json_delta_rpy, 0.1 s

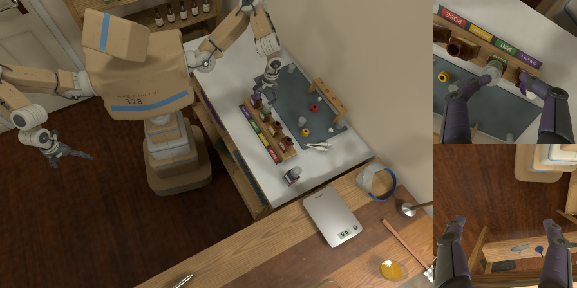R 301 -364 185, 0 0 -100, 0 100 0, 126, tips 0 -74 146, 0 74 147. L 203 524 182, 10 -7 -99, -74 -67 -3, 45, tips 0 32 146, 0 -30 144. Base. Camera 823 144 1145, -42 10 -90, 25 97 -1

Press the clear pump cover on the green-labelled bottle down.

{"left": {"position": {"x": 0.5, "y": -0.9, "z": -1.2}, "grip": 0.39, "index": {"index_x": 0.0, "index_y": -1.2, "index_z": 1.3}}}
